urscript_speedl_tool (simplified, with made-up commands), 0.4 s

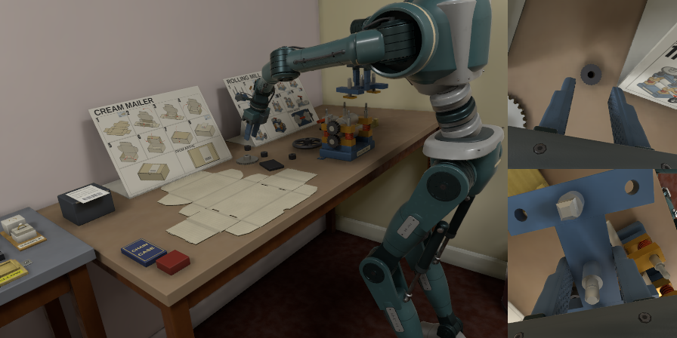R 379 259 1500, 0 100 0, 49 0 -87, 41. L -55 409 1517, -32 91 26, 62 0 78, 36. Base. Camera 471, -4 34 94, 99 10 0

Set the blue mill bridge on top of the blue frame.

right: speedl(in_tool([-0.147, 0.068, -0.048, 0.00, -0.01, -0.62]), a=5)
right: rq_move(184)
left: speedl(in_tool([0.000, 0.000, 0.000, 0.00, 0.00, 0.00]), a=5)
left: rq_move(173)
set_base([0.000, 0.000, 0.000])
